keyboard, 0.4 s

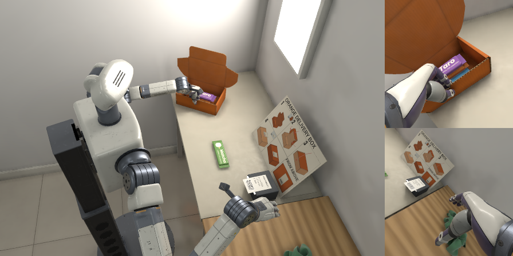R 229 1026 512, 4 100 6, 85 -7 53, 96, tips 15 -12 123, 21 106 124, 4 106 125, -13 107 122, -28 104 102. L 28 1267 1354, 8 100 -3, -47 1 -88, 0, tips 15 -37 125, 21 -52 126, 4 -52 125, -13 -50 122, -28 -55 110. Base. Camera 2113, 0 74 67, 100 0 0

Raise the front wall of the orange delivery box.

L> d12 s43 q3 thumb 2 -16 -7 index 0 11 -5 middle 1 4 -3 ring 1 3 -2
